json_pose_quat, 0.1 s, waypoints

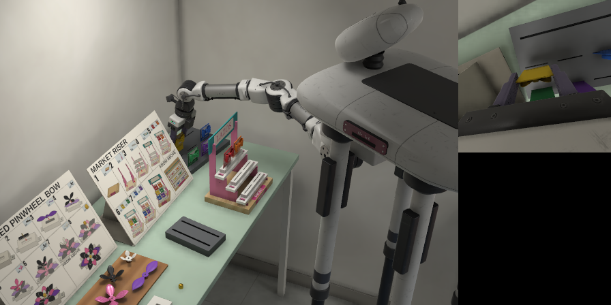R 962 129 896, 24 9 -97, 35 -94 0, 59. Base. Camera -784 1132 2113, 69 -49 -54, -58 -81 0
{"arm": {"position": [0.962, 0.129, 0.896], "rotation": [0.023, -0.975, -0.177, -0.129], "gripper": 0.059}, "base": [0.000, 0.000, 0.000]}

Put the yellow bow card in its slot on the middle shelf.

{"arm": {"position": [0.933, 0.110, 0.941], "rotation": [0.028, -0.976, -0.174, -0.126], "gripper": 0.049}}
